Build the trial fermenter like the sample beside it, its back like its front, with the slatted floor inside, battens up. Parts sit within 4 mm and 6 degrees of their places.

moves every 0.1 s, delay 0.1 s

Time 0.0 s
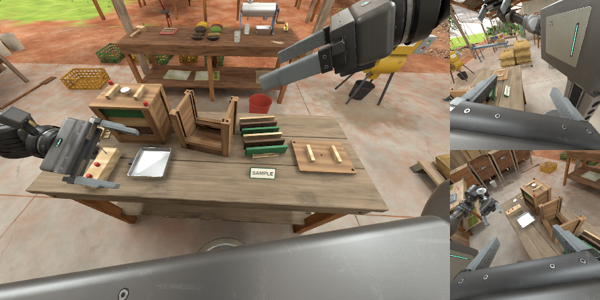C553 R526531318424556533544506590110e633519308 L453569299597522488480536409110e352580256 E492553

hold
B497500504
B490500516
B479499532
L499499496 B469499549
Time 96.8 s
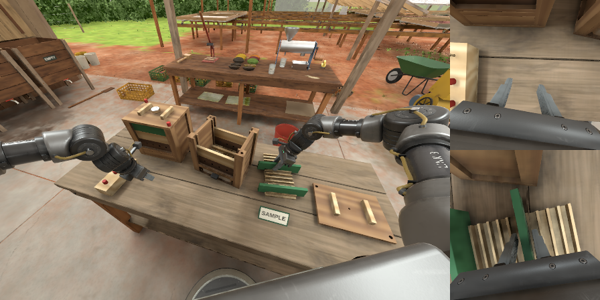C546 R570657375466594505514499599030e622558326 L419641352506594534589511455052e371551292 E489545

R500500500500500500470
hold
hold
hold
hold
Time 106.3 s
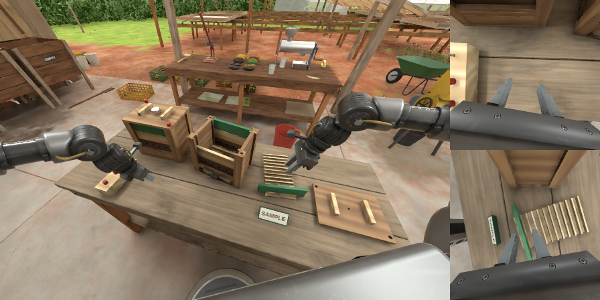C546 R571626345469595507522499598030e642546307 L419641352506594534589511455052e371552292 E489545

R498534492500496499500
R497521498e497507505
R497510500500499500500e496501505
hold
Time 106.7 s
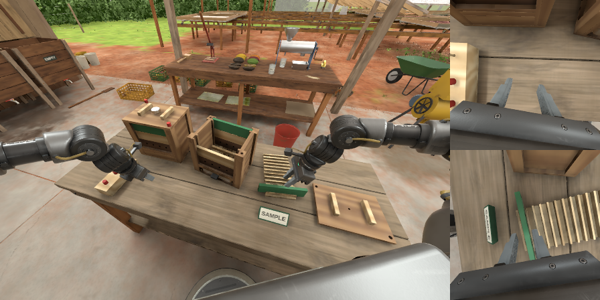C546 R571640341470595505515500599030e641552308 L419641352506594534589511455052e371552292 E489545

hold
hold
hold
hold
hold
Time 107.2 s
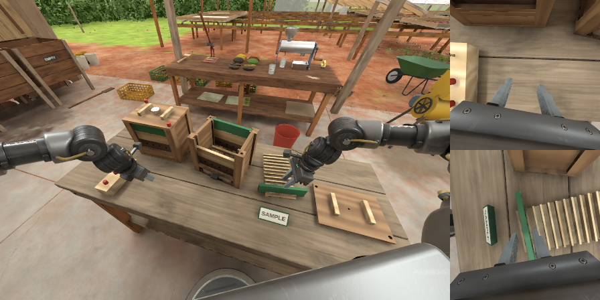C546 R571641341470595505514500599030e641552309 L419641352506594534589511455052e372552292 E489545

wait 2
R498505500
R496511500
R493521500
R492527502
R491529501
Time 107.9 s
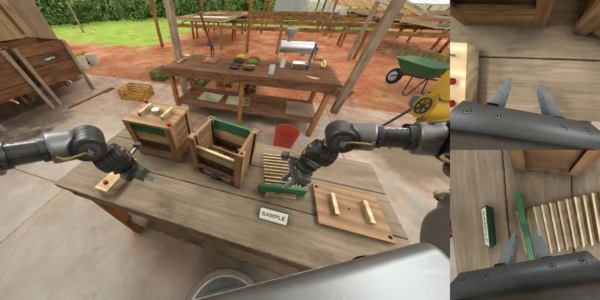C546 R569645341470595505514500599030e639554311 L419641352506594534589511455052e372552292 E489545

R492526501
R493520501501500500500
R496514501
R497506500
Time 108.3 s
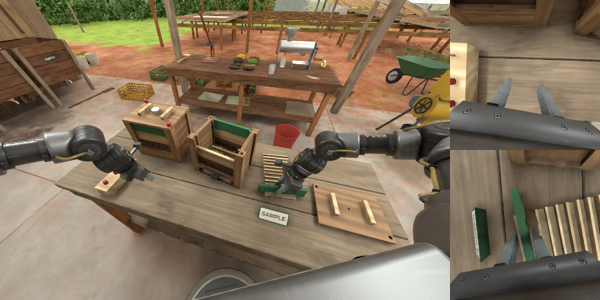C546 R566656342470595505514500599030e636560314 L419641352506594534589511455052e371552292 E489545

hold
R500500500
R500500500500500500470
hold
hold
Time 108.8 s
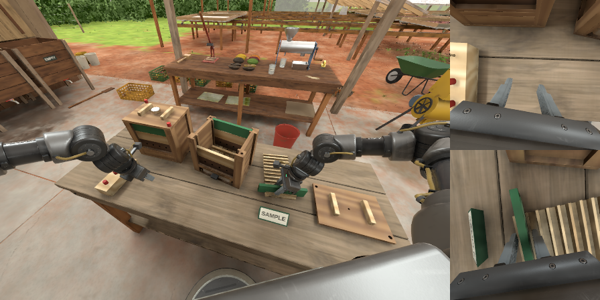C546 R565658342470595505514499599030e635561315 L419641352506594534589511455052e372552292 E489545

hold
hold
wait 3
R500493500
R500485500
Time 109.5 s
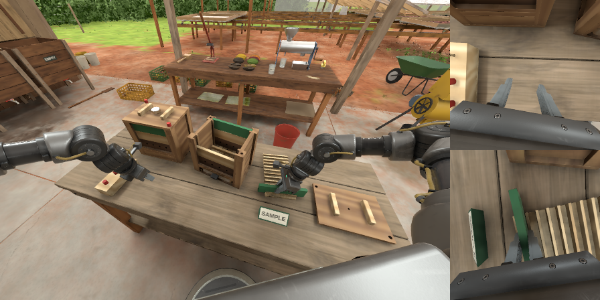C546 R565658342470595505514499599014e635561315 L419641352506594534589511455052e372552292 E489545

R500472500
R500461499e505477497
R500450500500501499500e506471495
R499445500500502499500e504469495
